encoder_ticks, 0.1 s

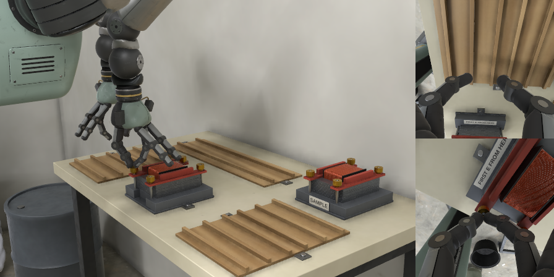R joints 111 -6 -121 127 -51 -2 -89, 289 22 90, 0 0 -100, 59 -81 0, 0, tips 0 -11 146, 23 103 129, 0 6 146, -23 103 129. L joints 107 55 -124 137 -69 -8 -13, 353 254 101, 0 0 -100, 100 1 0, 33, tips 0 26 145, 23 -102 129, 0 -25 147, -23 -102 129. Torso joints 811. Base. Camera -221 -1081 470, 53 81 -27, 83 -55 -3
3311,1976,672,3489,1463,2029,1030,0,0,-11,146,23,103,129,0,6,146,-23,103,129,3263,2678,633,3603,1266,1956,1904,33,0,26,145,23,-102,129,0,-25,147,-23,-102,129,811,0,0,2048

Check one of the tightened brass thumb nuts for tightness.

3280,1985,681,3480,1434,2018,1354,9,0,-11,147,23,103,129,0,15,151,-23,102,129,3264,2678,633,3601,1265,1959,1903,34,0,26,145,23,-102,129,0,-24,147,-23,-102,128,810,0,0,2048
